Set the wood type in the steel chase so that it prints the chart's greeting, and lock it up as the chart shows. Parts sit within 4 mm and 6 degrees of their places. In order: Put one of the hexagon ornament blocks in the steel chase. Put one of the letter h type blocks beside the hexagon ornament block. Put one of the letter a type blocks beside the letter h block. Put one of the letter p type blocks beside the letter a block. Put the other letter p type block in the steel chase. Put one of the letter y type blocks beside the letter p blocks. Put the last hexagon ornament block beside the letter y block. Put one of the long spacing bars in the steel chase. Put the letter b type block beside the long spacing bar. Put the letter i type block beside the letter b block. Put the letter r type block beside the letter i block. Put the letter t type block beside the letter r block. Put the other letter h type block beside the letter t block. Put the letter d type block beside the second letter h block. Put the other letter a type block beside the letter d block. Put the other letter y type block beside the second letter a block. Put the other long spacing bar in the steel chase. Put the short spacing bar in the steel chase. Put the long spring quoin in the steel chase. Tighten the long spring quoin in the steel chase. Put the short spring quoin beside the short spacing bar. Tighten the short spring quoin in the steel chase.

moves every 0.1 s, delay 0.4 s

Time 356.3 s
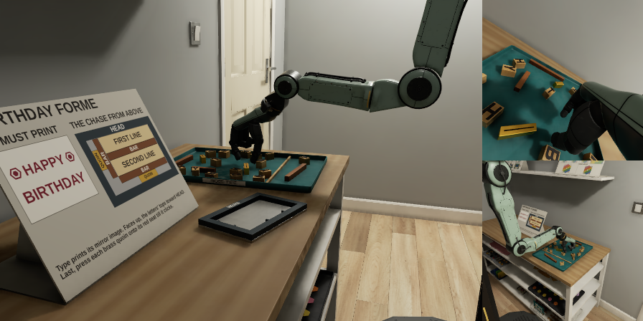C514 R504581577496600503419495558022t519527649i520584650m508552590r487548580e613525529

R504482506500499500500
R503484505
R502490504
R501495502
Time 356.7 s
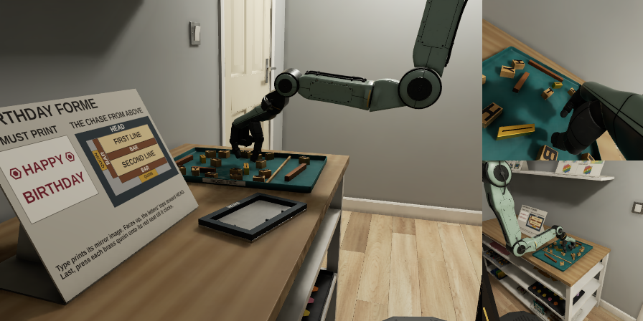C514 R505578578496600503419495558022t519527649i520584650m508552590r487548580e614525530

hold
R500500500
hold
Rt500502500
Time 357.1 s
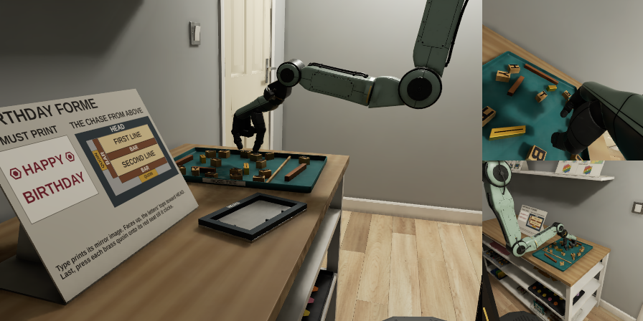C514 R506572580496600503418495558022t519527649i520584650m508552590r487548580e614525530

R498500502500497500500i500499500
R496499504501492499500t500507499i500494499m500500498r500501498
R494498506502486499500t500501500i500499500m500501500r500501500
R492497509502480499500t500504499i500497499m500500499r500500499
R490497511503476498500t500497501i500502501m500500501r500500501
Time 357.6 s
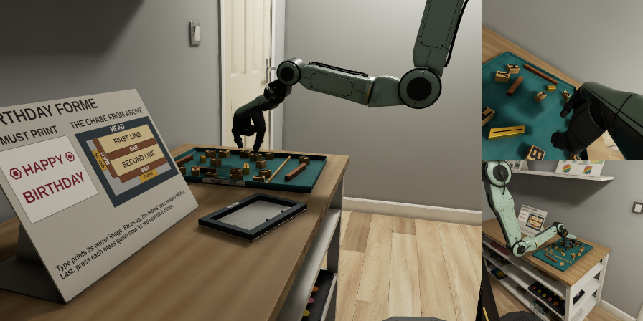C514 R506572580496600503418495557021t519528649i520584650m508552590r487548580e614525530

R489497513503474499500
R489498513503473500500
R489498513504473500500t500499500
R489499513504472500500
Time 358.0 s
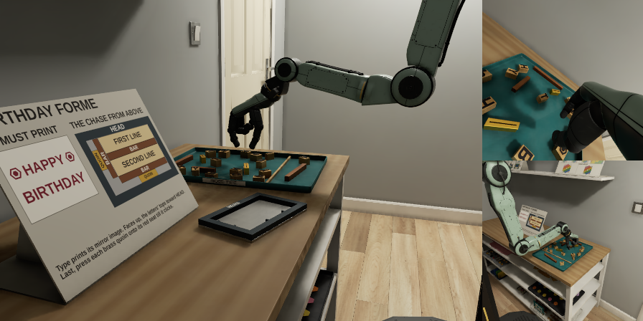C514 R502571584497600506405496530016t519532648i520582649m508552589r487549579e609523534

R488499513504471501500
R488500514504470501500
R489501515504470501500
R489502515503471502500
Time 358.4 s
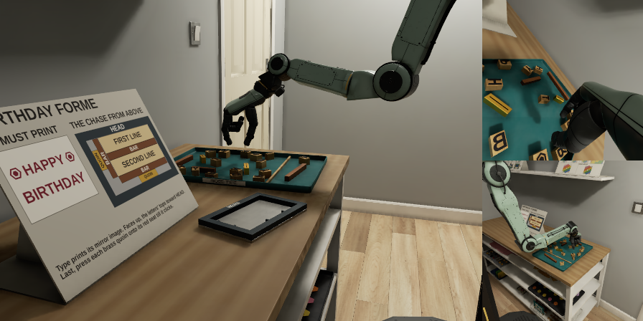C514 R498570589495599509400496493020t519529649i520584650m508552589r487549579e602521541

R489502514503472503500
R490502513503473503500
R492502512502476502500
R493502510502481502500
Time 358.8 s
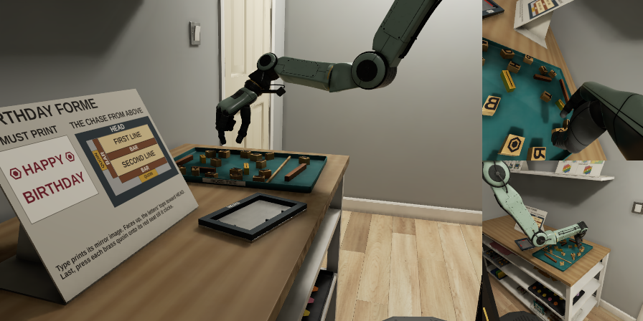C514 R492571595488599512414496449020t519529649i520584650m508552589r487549580e591515553

R495502508502486502500
R497501505501491501500
R498499502500496500500
R499499500500499500500
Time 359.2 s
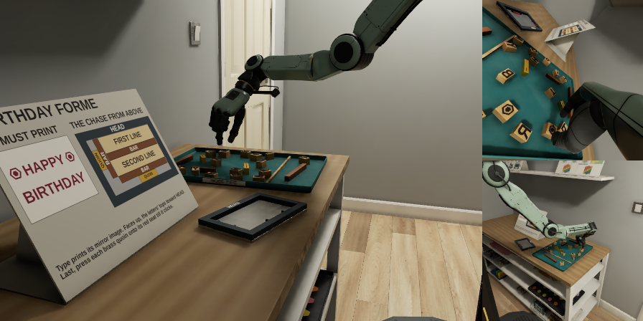C514 R487572601479597509443495418020t519529649i520584650m508552589r487549580e576500569

hold
hold
R501504499
R502509498
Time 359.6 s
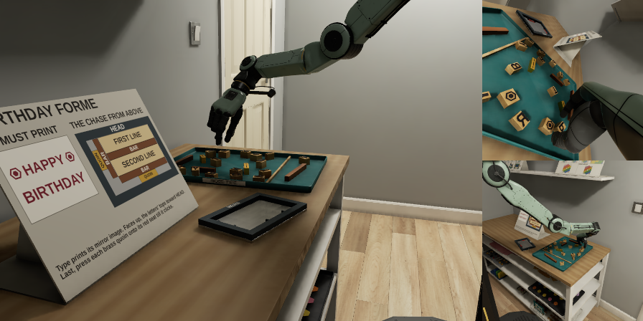C514 R486572603477597508450495413020t519529649i520584650m508552589r487549580e572495572

R503514498500499500500
R502517499
R501515499
R500510500
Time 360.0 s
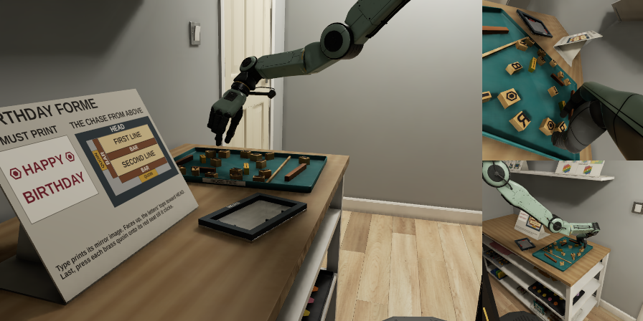C514 R486573602477597508450495413020t519529649i520584650m508552589r487549580e572495572

R500505500
hold
R500499500501500500500
hold
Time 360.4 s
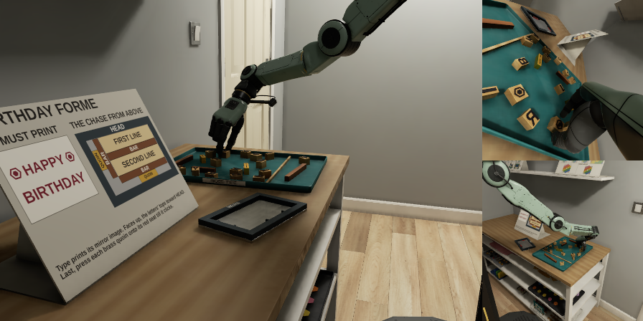C514 R487580602477597508451495413020t519529649i520584650m508552589r487549580e571493574

hold
Rt500502500i500497500
Rt500506500i500494500
hold
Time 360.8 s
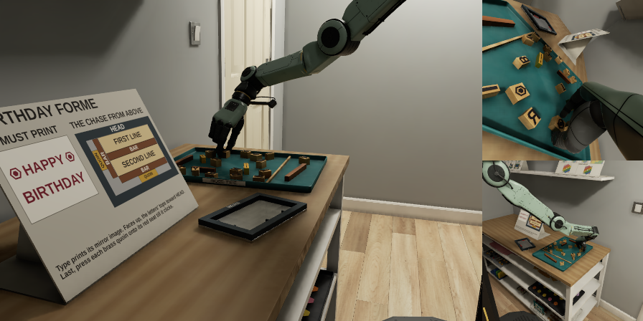C514 R487581602477597509451496413020t519529649i520584650m508552589r487549580e571493574

Rt500505500i500494500
Rt500504500i501494500
Rt500501500i500498500
Rt500503499i500496499
Rt501507498i501492498m500500497r500500497
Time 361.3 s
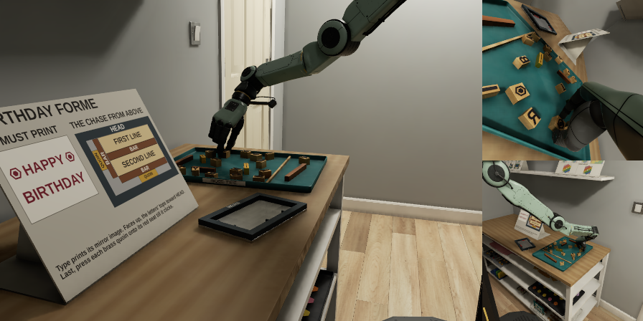C514 R487581602477597509451496413012t519534649i520579650m508552589r487549580e571493574

R500499500t501510497i502489497m500500496r500500496
R500493500
R500486499t501511497i502489497m500500496r500500497
R501479498i501489497m500500496r500500497
R501476494m500500496r500500497
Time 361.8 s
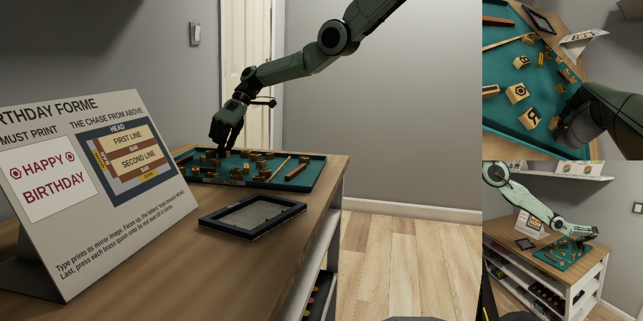C514 R487580602477597509451496413010t520535649i521576650m508552587r487549577e571493573

R504483481500501500500m500500496r500500497
R507492468m500500496r500501497
R509497457501501499500
R510498452501502499500m500500497r500501497
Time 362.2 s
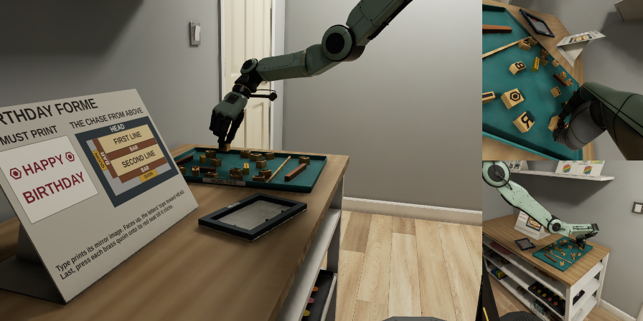C514 R487573601477597509451496413009t520536648i521576650m508553583r487549574e573497571

R511499449
R511499448501501499500m500501498r499501498
R511500448501502499500
R511500448
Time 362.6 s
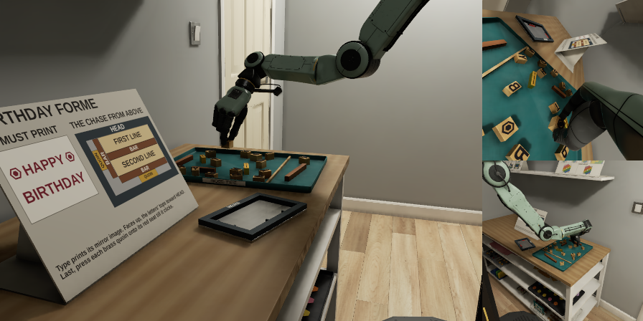C514 R490569586478597511449498414009t520536648i521576650m508553579r487550570e581508560

R511500448500501499500
R511501448501501499500
R511501449501502500500
R511501449500502500500
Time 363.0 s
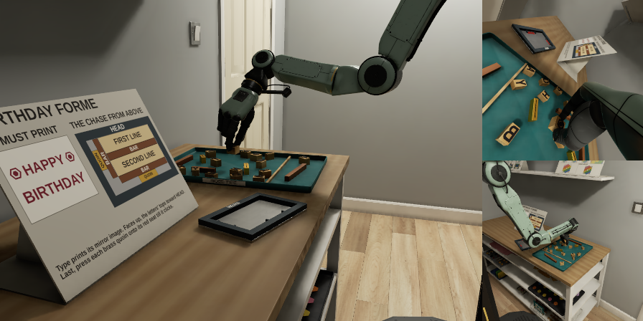C514 R496569560479597513447500415010t520536648i521576650m508554576r486551568e595519541

R511501449500501499500
R512502449500501499500
R511502449501501500500
R511503449501501500500
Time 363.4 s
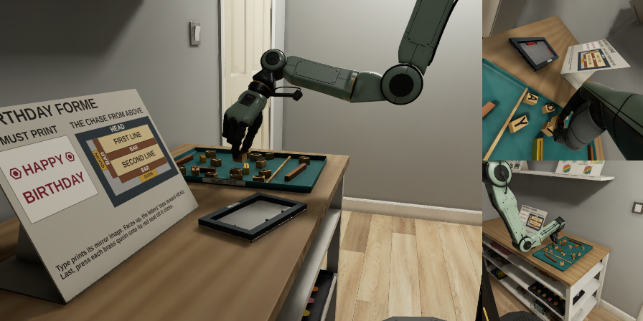C514 R501569537481597516444502417010t520536648i521576650m508554576r486551568e606523531

R512503449500502499500
R511503449500502499500
R511503450
R510502454500501500500
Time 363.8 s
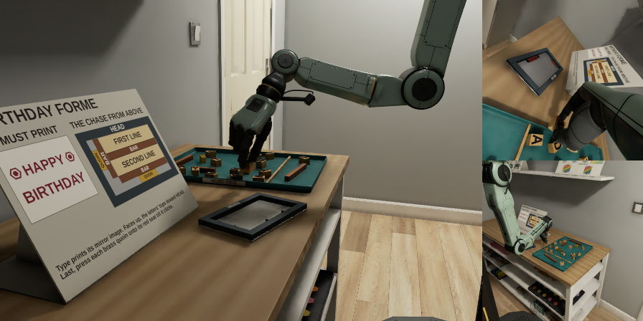C514 R505570517482597518443505418010t520536648i521576650m508554576r486551568e612524526

R508502466
R505502479
R502501490
hold
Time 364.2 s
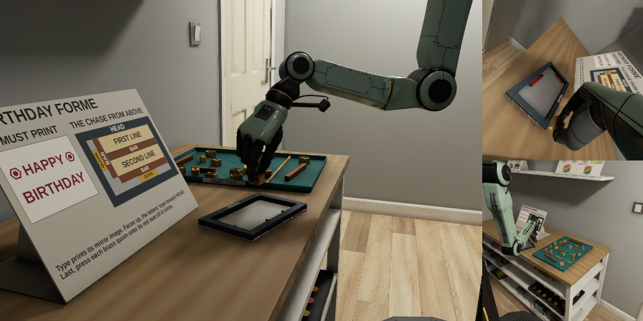C514 R510571495484597520441506420010t520536648i521576650m508554576r486551568e617525523

R500500500
hold
hold
R500502500500501499500
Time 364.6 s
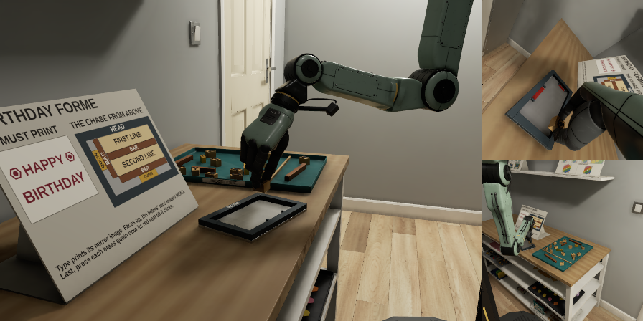C514 R512572486484597520440506420010t520536648i521576650m508554576r486551568e618525522

R500505501
R500508501500501500500
R501512501501502500500
R501513500
R500512500
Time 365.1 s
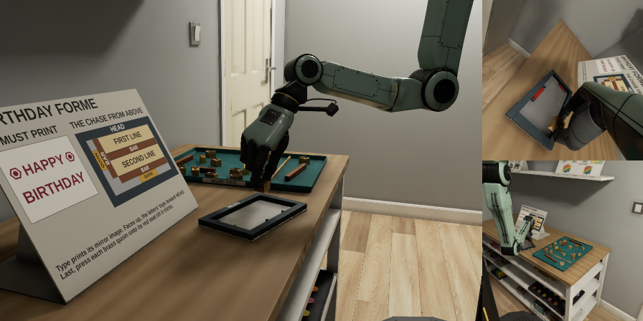C514 R512573486485597519440507421010t520536648i521576650m508554576r486551568e617525522

R500509501
R501506502
R502503502
R502501502
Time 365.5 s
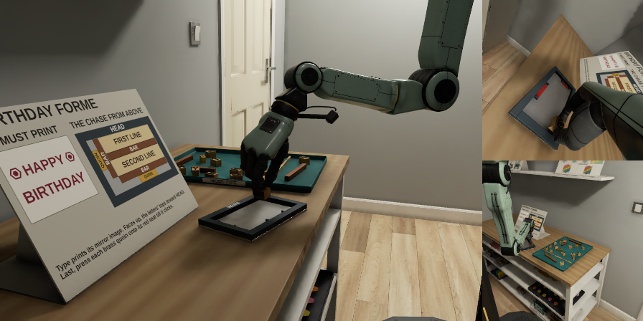C514 R512577487486597521438507422010t520536648i521576650m508554576r486551568e618525522

hold
hold
Rt501508499i501491498r500501499
Rt501503499i501497499
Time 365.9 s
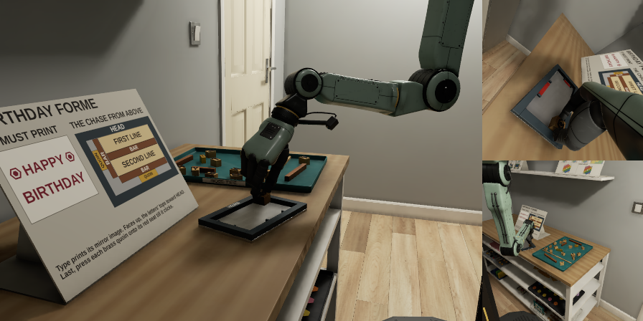C514 R512580487485597521438507422010t519536648i521576650m508554576r486551568e619525522

Rt500499500i500500499r500499500
Ri500501500r500499501
Rt500499500
Rt500499500
Rt500496500i500502500
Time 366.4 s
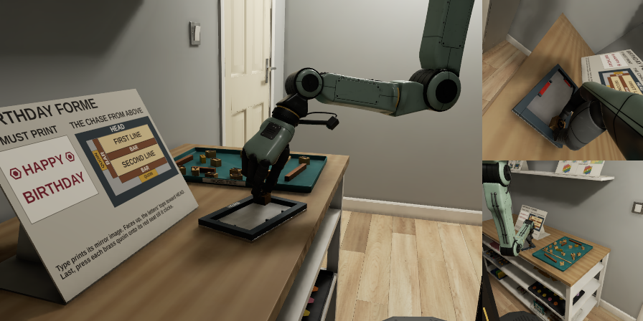C514 R512580487486597521438507422010t519536648i521577651m508554576r486552567e619525522

Rt500495500
hold
Rt501497500
Rt501498500
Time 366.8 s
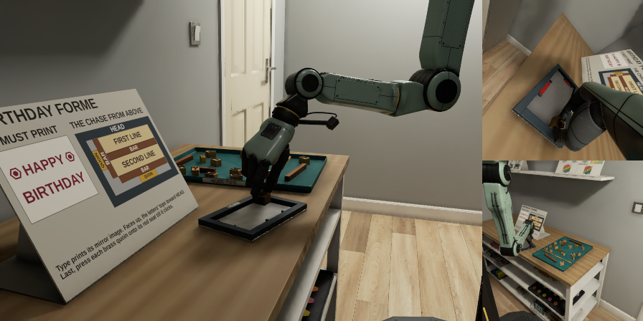C514 R512580487486597521438507422012t519535648i521578651m508554576r486551568e619525522

R500494500
R500487501
R499480502499501500500t500501500i499501499m500499505r500499504
R499477504499503500500t500502501m500500507r500499506
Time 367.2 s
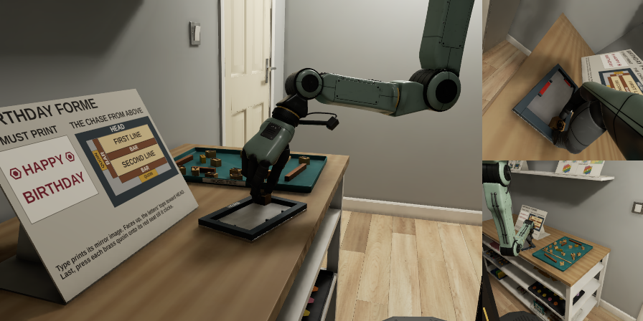C514 R512580487486597521438507422017t519531648i520580651m508554576r486551568e619525522

R496483512499509499500m500499504r501498508
R494492520498515499500m500500507r501499506
R492496529496521499500i500499500m500500506r500499505
R490497536496526499500m500500506r500500503
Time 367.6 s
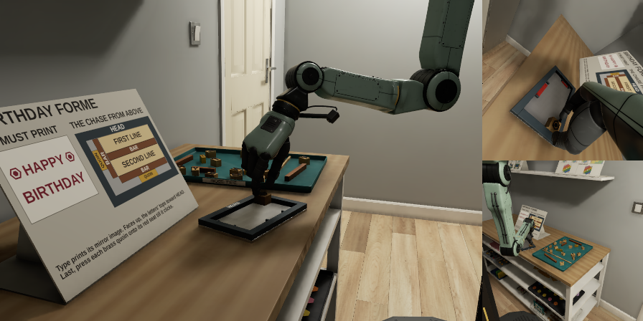C514 R512573488486597520437507422018t519530648i520581650m508553579r486550570e619525522

R489498539496528499500
R489499540495529500500m499500502r500500501
R489500541495529501500
R490501541496529501500
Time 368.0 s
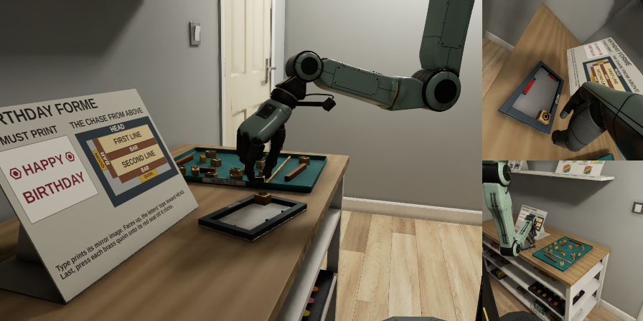C514 R510570499492598518419505441016t520532649i520581650m508552587r487548578e620525523

R491502541497530501500m500500501
R491502541497530502500
R490503541497529503500
R490504541497529504500
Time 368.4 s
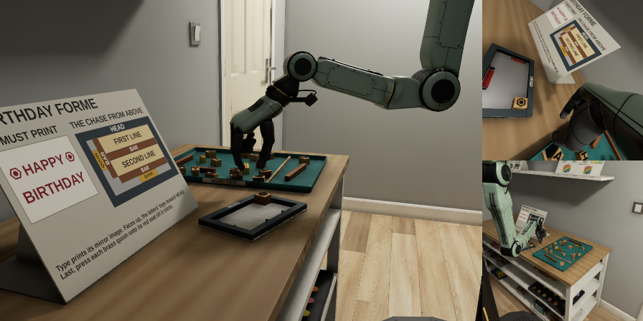C514 R505569516500599511402502482016t520531649i520581650m508552589r487548580e619525524

R492504537498526504500
R493504531499522503500
R495503522499516502500
R497502513500510502500
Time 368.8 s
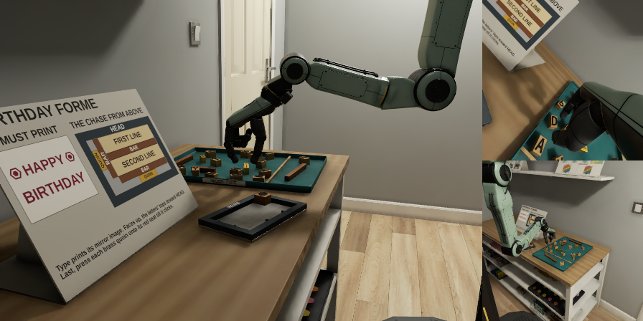C514 R502570532501600505402500522016t520531649i520581650m508552590r487548580e617525524

R499501506501505501500
hold
hold
R500501500500500500500
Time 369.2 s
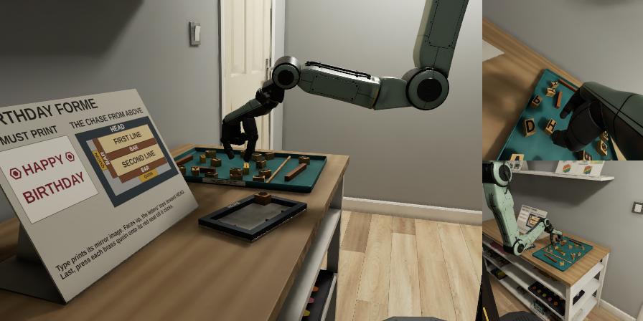C514 R499572547497600501416497554016t520531649i520581650m508552590r487548580e613525525

hold
R499501499t500497500i500503500
R498504496t500496500i499504500
R497510494
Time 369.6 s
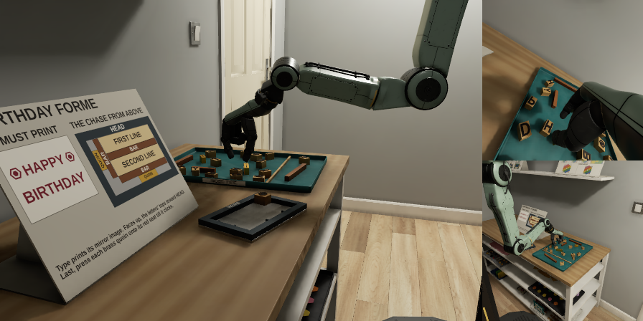C514 R499572547497600502418496557016t520531649i520581650m508552590r487548580e613525525

R496516493
R496517494
R498514498
R500509500
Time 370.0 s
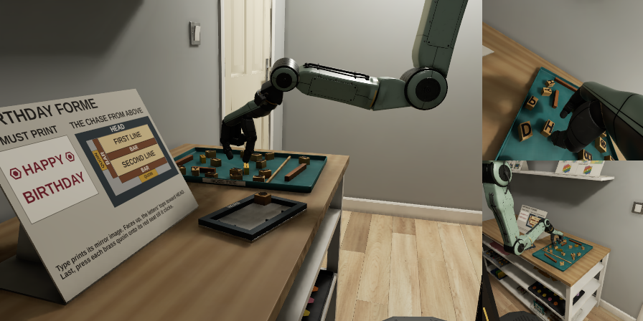C514 R498574546497600502418496557020t519529649i520584650m508552590r487548580e613525525

hold
hold
hold
hold
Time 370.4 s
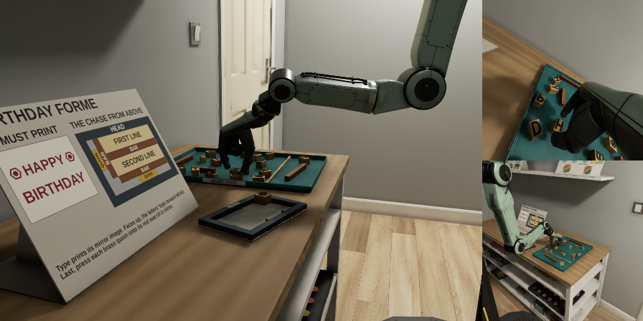C514 R497581545497600502418496557022t519528649i520585650m508552590r487548580e612524525

Rt500505500i500497500
Rt500507500i501495500
Rt500507500
Rt500506499i501495500
Rt500502500i500498500
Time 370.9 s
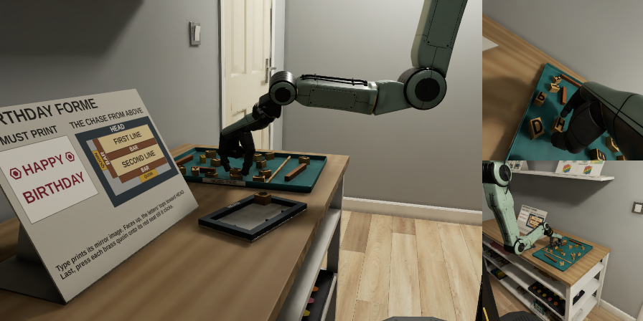C514 R497581545497600502418496557021t519528649i520584650m508552590r487548580e612525525

Rt500503499i500497499m500500499
Rt501507498i501493498m500500497r500500497
Rt501510497i501490497m500500496r500500496
R500497500i501491498m500500496
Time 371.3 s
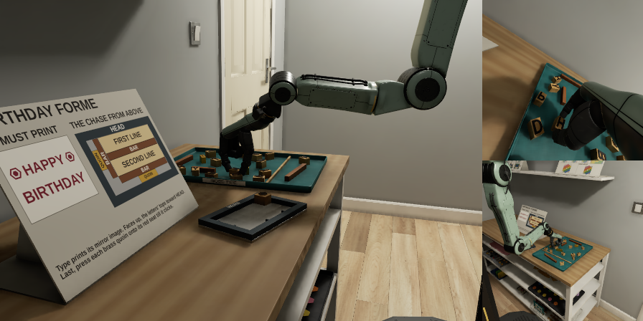C514 R497581545497600502418496557013t519534649i521581650m508552590r487548580e612525525

R500489500i501491498m500500496r500500497
R500481498m500500496r500500497
R501476495m500500496r500500497
R503478487501501501500m500500496r500501497
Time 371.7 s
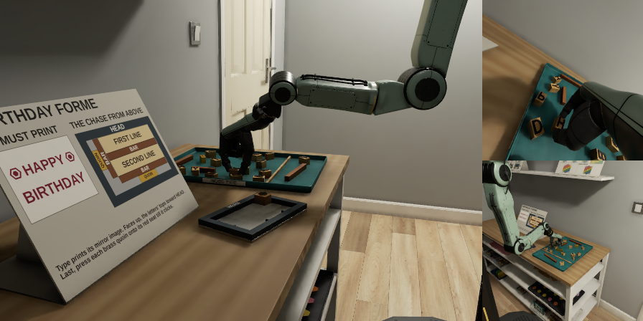C514 R497580545497600502418496557012t520535648i521579650m508552586r487548576e612525525

R506487472m500500496r500501497
R509494459501501501500
R510497450501501501500m500501497r500501497
R511499446501501502500
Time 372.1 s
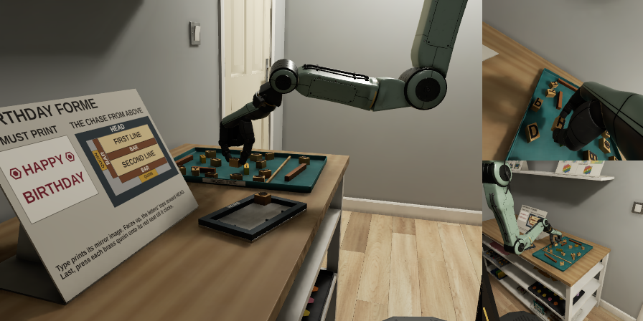C514 R497572543496600502418495557012t520535648i521580650m508552582r487548573e612525525

R511500446501501502500
R511502446501500501500m500501499r500502498
R510503446501500501500
R510504446501501502500
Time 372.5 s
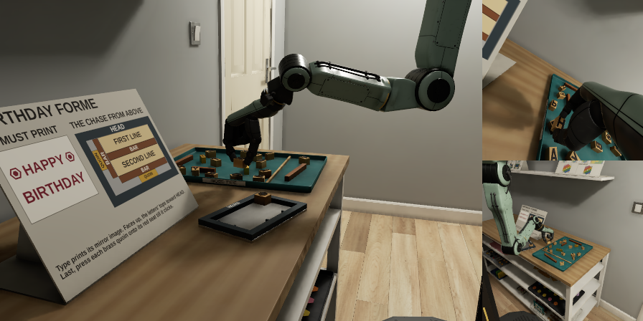C514 R501569521493600505419491559012t520535648i521580650m508553577r486550569e616525522

R510505448
R509506456500501501500
R506504469
R503503482500500500500
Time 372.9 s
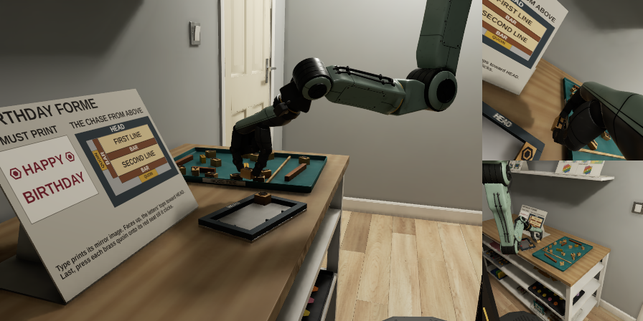C514 R505570500490599508420487559013t520535648i521580650m508554576r486552567e616525519

R501501493
R500500499
hold
hold
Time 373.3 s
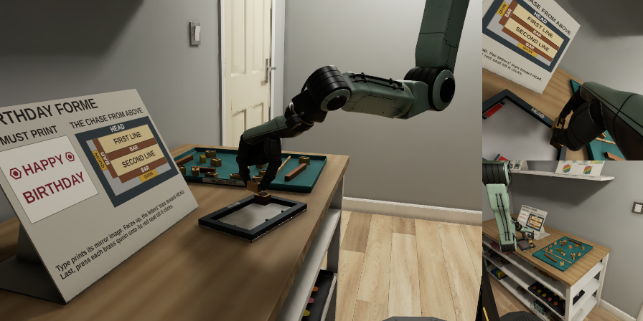C514 R509572483488599509421485560013t520535648i521580650m508554576r486552567e612524514

R501502500
R502506501500500499500
R502510501
R502512500499501500500
R502513500
